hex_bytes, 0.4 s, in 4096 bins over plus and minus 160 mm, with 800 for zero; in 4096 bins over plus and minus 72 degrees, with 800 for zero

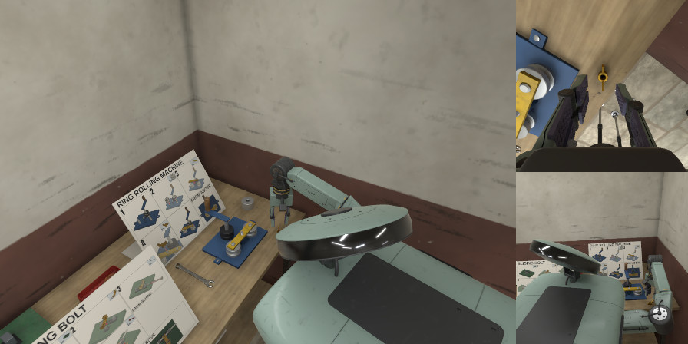R 89 914 988, -1 100 0, 100 1 3, 40. Base. Camera 1843, 0 57 82, 100 0 0

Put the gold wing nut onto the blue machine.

80981887B7FD7FD7F5AAB800800800
